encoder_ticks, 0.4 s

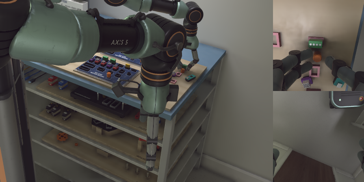R joints -24 88 132 71 -74 -46, 328 -369 1069, 0 0 -100, 0 100 0, 126, tips 0 -75 146, 12 74 147, -12 74 147. L joints 23 16 53 15 -78 141, 519 382 826, 0 0 -100, 87 -50 0, 19, tips 0 19 146, 12 -17 147, -12 -17 147. Torso joints 877. Base. Camera 266 -969 1584, 4 83 -55, 100 0 6
1769,3045,3551,2861,1211,1528,126,0,-75,146,12,74,147,-12,74,147,2314,2228,2655,2218,1162,3649,19,0,19,146,12,-17,147,-12,-17,147,877,0,0,2048

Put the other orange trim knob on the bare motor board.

1776,3031,3552,2856,1197,1524,126,0,-75,146,12,74,147,-12,74,147,2328,2222,2609,2213,1194,3641,20,0,20,146,12,-18,147,-12,-18,147,877,0,0,2048
